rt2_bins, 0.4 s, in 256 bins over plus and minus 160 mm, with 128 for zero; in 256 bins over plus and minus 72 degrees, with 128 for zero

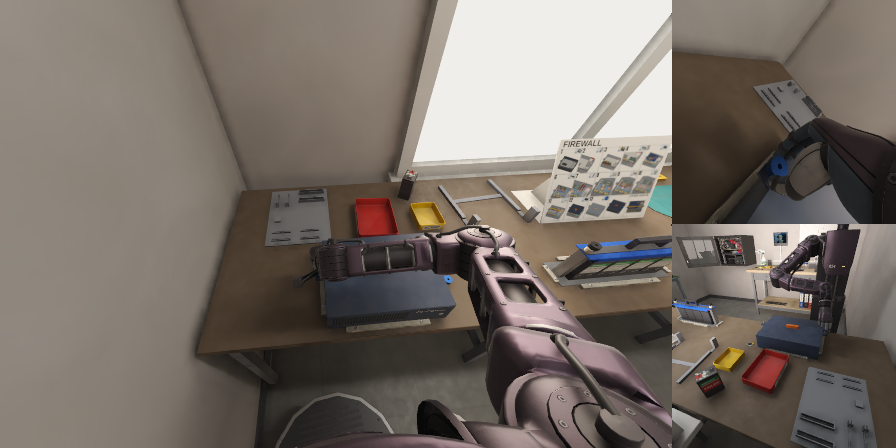R 460 -43 105, -1 1 -100, 99 13 -1, 17, tips 11 22 104, 20 52 106, 5 52 105, -8 36 47, -19 35 42. Base. Head -12 48. Camera 128 -19 661, 65 -14 -74, -21 -98 0

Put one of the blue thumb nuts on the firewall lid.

0 127 128 127 127 129 86 247 128 128 128 128 128 128 128 128 128 128 128 128 128 128 128 128 128 128 128 128
